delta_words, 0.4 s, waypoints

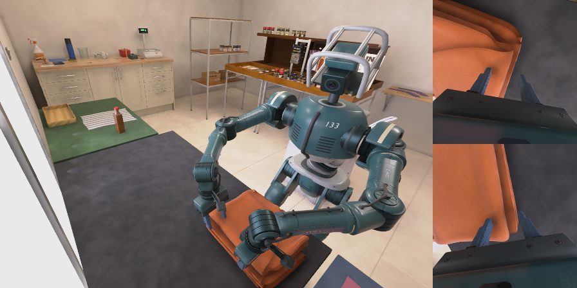R 30 610 505, 21 98 -5, -77 14 -63, 56. L 130 609 370, 0 97 22, -77 14 -62, 57. Base. Camera 1487, 2 51 86, 100 -5 0

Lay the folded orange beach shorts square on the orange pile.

R up 30 away 1 tipnear 1 tipleft 1 open 5 L right 2 up 30 near 1 tipaway 0 open 4 B500500500
